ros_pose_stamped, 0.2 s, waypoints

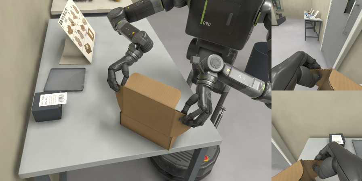R 538 -201 991, 55 43 -72, 63 -78 3, 0, tips 14 37 123, 18 48 124, 2 53 126, -13 60 121, -28 49 109. L 531 82 988, 56 -40 -72, -60 -80 -2, 0, tips 14 -38 123, 24 -48 124, 3 -54 126, -12 -61 121, -28 -50 109. Base. Camera 1062 210 1551, -64 -40 -65, -56 83 4
right_pose: {position: {x: 0.5381, y: -0.2011, z: 0.9908}, orientation: {x: -0.871, y: -0.315, z: -0.358, w: 0.115}}
right_gripper: {position: 0.0000}
right_thumb: {thumb_x: 0.0135, thumb_y: 0.0366, thumb_z: 0.1231}
right_index: {index_x: 0.0182, index_y: 0.0482, index_z: 0.1235}
right_middle: {middle_x: 0.0020, middle_y: 0.0527, middle_z: 0.1261}
right_ring: {ring_x: -0.0126, ring_y: 0.0598, ring_z: 0.1212}
right_little: {little_x: -0.0280, little_y: 0.0485, little_z: 0.1091}
left_pose: {position: {x: 0.5313, y: 0.0821, z: 0.9884}, orientation: {x: 0.880, y: -0.295, z: 0.356, w: 0.107}}
left_gripper: {position: 0.0000}
left_thumb: {thumb_x: 0.0141, thumb_y: -0.0376, thumb_z: 0.1235}
left_index: {index_x: 0.0238, index_y: -0.0478, index_z: 0.1235}
left_middle: {middle_x: 0.0035, middle_y: -0.0536, middle_z: 0.1258}
left_ring: {ring_x: -0.0121, ring_y: -0.0610, ring_z: 0.1209}
left_little: {little_x: -0.0278, little_y: -0.0497, little_z: 0.1092}
base: {forward: 0.0000, left: 0.0000, turn_left: 0.000}

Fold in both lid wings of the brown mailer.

right_pose: {position: {x: 0.5239, y: -0.1987, z: 0.9881}, orientation: {x: -0.886, y: -0.268, z: -0.367, w: 0.096}}
right_thumb: {thumb_x: 0.0193, thumb_y: 0.0652, thumb_z: 0.1103}
right_index: {index_x: 0.0195, index_y: 0.0364, index_z: 0.1173}
right_middle: {middle_x: 0.0046, middle_y: 0.0410, middle_z: 0.1197}
right_ring: {ring_x: -0.0121, ring_y: 0.0576, ring_z: 0.1204}
left_pose: {position: {x: 0.5178, y: 0.0790, z: 0.9870}, orientation: {x: 0.892, y: -0.248, z: 0.366, w: 0.090}}
left_gripper: {position: 0.0005}
left_thumb: {thumb_x: 0.0188, thumb_y: -0.0659, thumb_z: 0.1103}
left_index: {index_x: 0.0198, index_y: -0.0370, index_z: 0.1177}
left_middle: {middle_x: 0.0048, middle_y: -0.0408, middle_z: 0.1187}
left_ring: {ring_x: -0.0119, ring_y: -0.0582, ring_z: 0.1199}
left_little: {little_x: -0.0278, little_y: -0.0501, little_z: 0.1092}
base: {forward: -0.0002, left: 0.0000, turn_left: 0.000}
